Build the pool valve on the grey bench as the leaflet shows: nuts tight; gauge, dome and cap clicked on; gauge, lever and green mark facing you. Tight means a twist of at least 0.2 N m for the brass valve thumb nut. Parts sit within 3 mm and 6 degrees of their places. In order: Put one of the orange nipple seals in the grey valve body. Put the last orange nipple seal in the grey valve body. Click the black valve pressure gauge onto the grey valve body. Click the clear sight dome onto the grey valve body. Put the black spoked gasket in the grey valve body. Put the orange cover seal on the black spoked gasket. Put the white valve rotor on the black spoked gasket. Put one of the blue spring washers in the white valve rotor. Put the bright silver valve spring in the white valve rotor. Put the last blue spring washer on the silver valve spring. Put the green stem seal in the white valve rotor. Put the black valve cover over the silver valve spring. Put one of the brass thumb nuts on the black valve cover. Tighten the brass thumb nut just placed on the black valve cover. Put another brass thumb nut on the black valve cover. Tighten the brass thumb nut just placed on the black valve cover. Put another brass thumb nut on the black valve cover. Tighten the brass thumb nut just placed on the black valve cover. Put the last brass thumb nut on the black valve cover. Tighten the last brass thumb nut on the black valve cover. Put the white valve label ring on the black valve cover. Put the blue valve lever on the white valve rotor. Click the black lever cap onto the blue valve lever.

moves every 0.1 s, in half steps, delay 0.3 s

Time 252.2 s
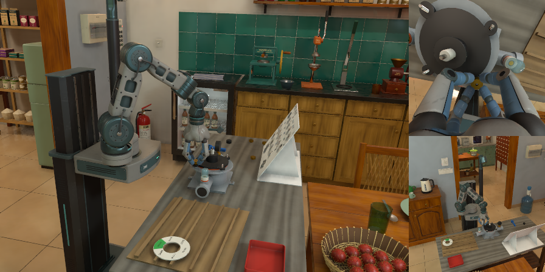C520 R497650583500600500424500435022t500479656i521500656m500520656r480500656e443544558

Ri488499494r512499494
Ri488499494r512499494
Ri488499494r511499495
R500502500i488499494r511499495
Ri488499494r511499495
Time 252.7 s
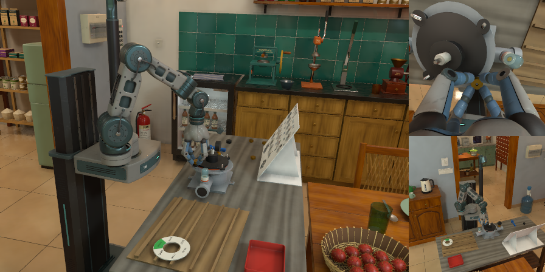C520 R497650583500600500420500440022t500479656i521500656m500520656r480500656e443544559

Ri488499494r511499495
Ri488499494r511499495
Ri488498494r511498495
Ri488498494r511498495
R500502500500498500500t500503498i494499497m500494497r506499497
R500502500500496500500t500500501i500500501m500501500r499500500
R500502500500470500500t500498500i502500500m500502500r498500500
R500502500500424500500t500496500i504500500m500504500r496500500
R500502500500392500500t500496500i504500500m500504500r496500500
R500500500500380500500t500496500i503500500r496500500
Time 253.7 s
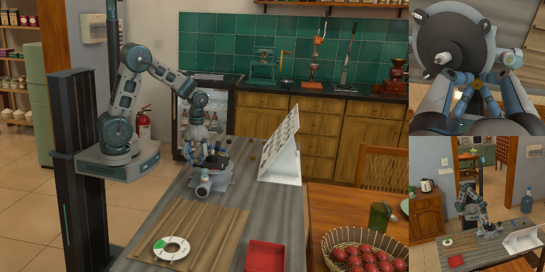C520 R497650583500600500423500437024t500479657i522500657m500522656r479500657e443544559

R500500500500378500500t500497501i503500501m500504501r496500501
R500500498500378500500t500497501i503500501r497500501
R500500500500380500500m500503501r497500501
R500500500500380500500
